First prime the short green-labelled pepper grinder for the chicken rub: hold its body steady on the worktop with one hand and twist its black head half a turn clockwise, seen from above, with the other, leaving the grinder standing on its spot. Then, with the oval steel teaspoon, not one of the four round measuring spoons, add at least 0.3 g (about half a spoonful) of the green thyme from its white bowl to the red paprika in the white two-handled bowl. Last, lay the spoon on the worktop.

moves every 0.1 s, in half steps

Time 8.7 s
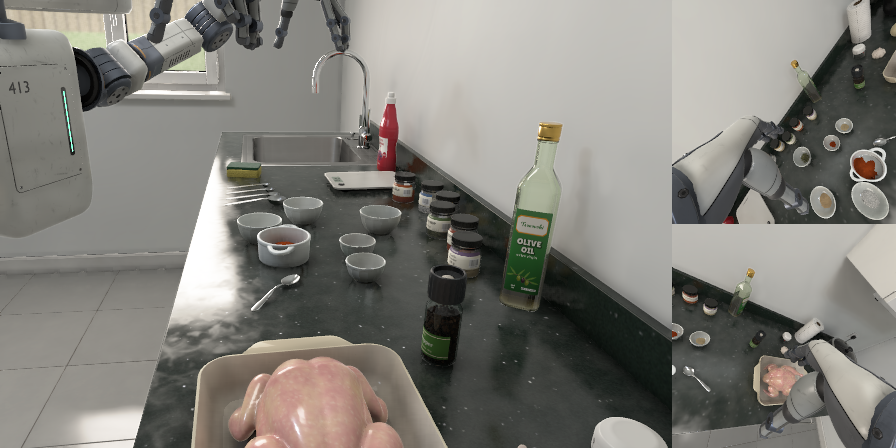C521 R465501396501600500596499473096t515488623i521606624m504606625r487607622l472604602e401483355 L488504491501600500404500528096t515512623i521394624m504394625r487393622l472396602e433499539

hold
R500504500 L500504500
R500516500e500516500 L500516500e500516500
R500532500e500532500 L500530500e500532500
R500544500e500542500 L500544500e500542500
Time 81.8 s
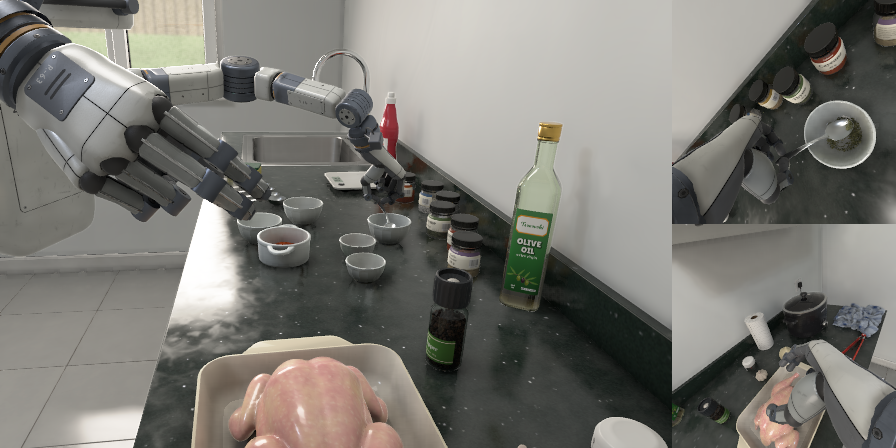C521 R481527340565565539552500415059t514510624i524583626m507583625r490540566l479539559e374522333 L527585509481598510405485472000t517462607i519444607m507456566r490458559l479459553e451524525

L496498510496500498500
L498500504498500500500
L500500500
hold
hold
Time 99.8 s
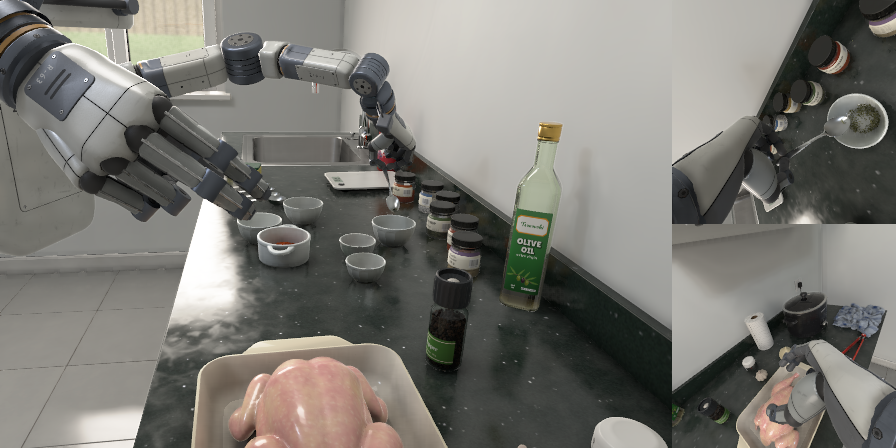C521 R481527340565565539552500415059t514510624i524583626m507583625r490540566l479539559e374522333 L528565507473587542405483474000t518462607i519444607m507456567r490459559l479459553e457513509

hold
hold
L500500494506500502500
L502502490516502502500
L506504484528504502500
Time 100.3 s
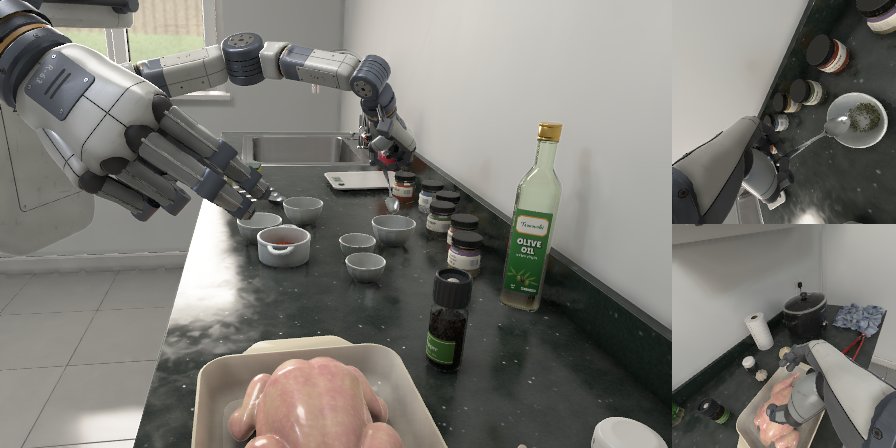C521 R481527340565565539552500415059t514510624i524583626m507583625r490540566l479539559e374522333 L528565506473585545405483474000t518462607i519444607m507456567r490459559l479459553e458514507

L508506482538504504500
L506512480542504506500
L504518484540504506500e517538440
L502522492532502506500
L498522502524502504500
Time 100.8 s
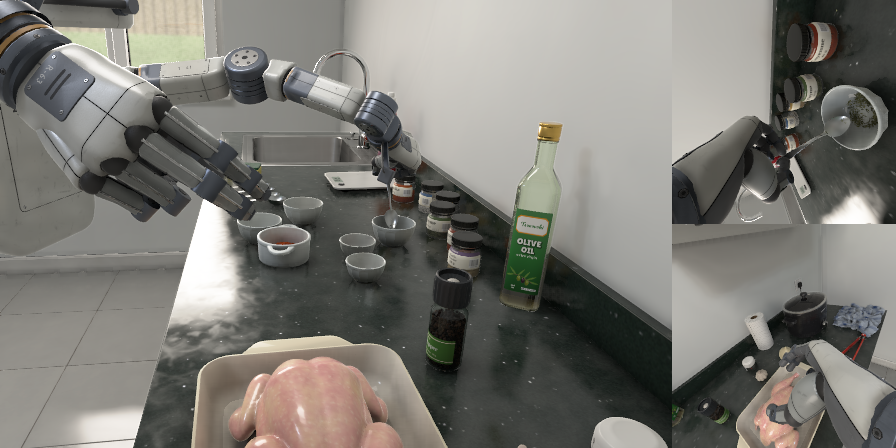C521 R481527340565565539552500415059t514510624i524583626m507583625r490540566l479539559e374522333 L530568503471562573405489472000t518462607i519444607m507456567r490459559l479459553e462521491

L494514512514500502500
L494508516
L494504520t500496497i500502499r499500501e498502526
L494500520e496498530
L494500520e496500528
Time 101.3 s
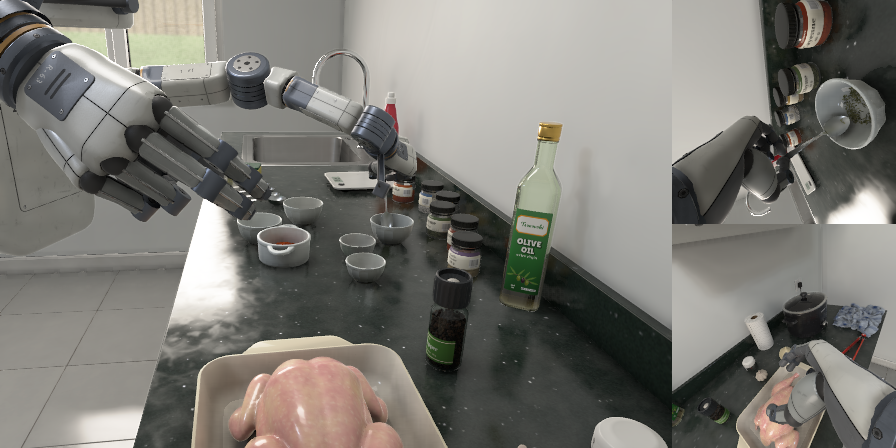C521 R481527340565565539552500415059t514510624i524583626m507583625r490540566l479539559e374522333 L528570507471557577405490471000t518462607i519444607m507456567r490459560l479459554e461522495

L494500518e496496522
L494500514
L498498510
hold
L500500500
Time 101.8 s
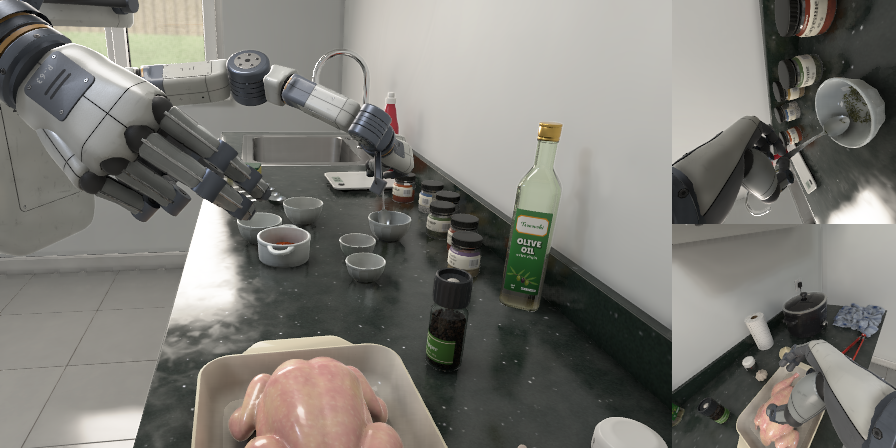C521 R481527340565565539552500415059t514510624i524583626m507583625r490540566l479539559e374522333 L527570511471557577405490471000t518462607i519444607m507456567r490459560l479459554e461522498

hold
hold
hold
hold
hold
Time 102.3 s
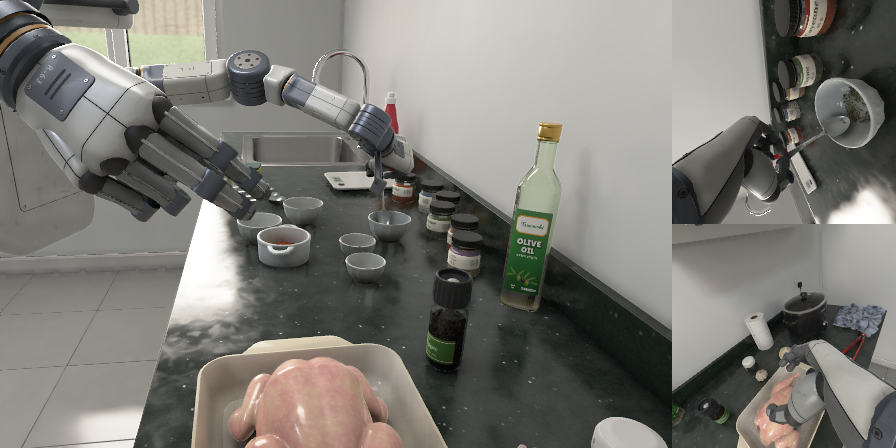C521 R481527340565565539552500415059t514510624i524583626m507583625r490540566l479539559e374522333 L527570511471557577405490471000t518462606i519444607m507456567r490459560l479459554e461522498

hold
hold
hold
hold
hold
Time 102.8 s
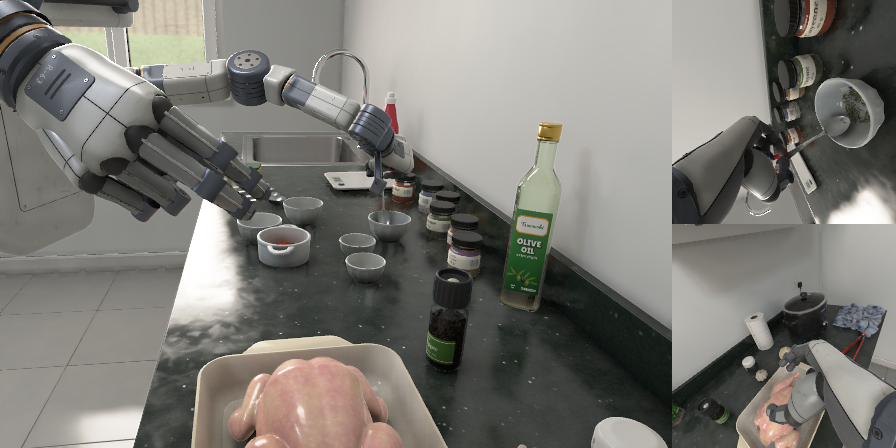C521 R481527340565565539552500415059t514510624i524583626m507583625r490540566l479539559e374522333 L527570511471557577405490471000t518462606i519444607m507456567r490459560l479459554e461522498

hold
hold
hold
hold
hold
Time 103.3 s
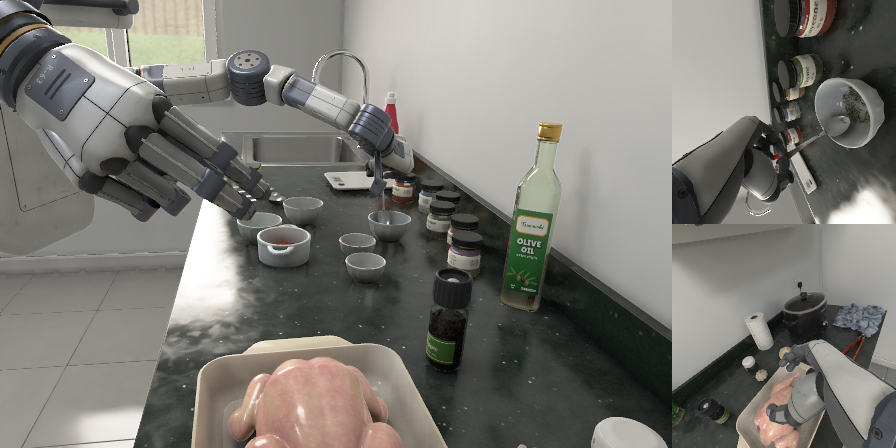C521 R481527340565565539552500415059t514510624i524583626m507583625r490540566l479539559e374522333 L527570511471557577405490471000t518462606i519444607m507456567r490459560l479459554e461522498

hold
hold
hold
hold
hold
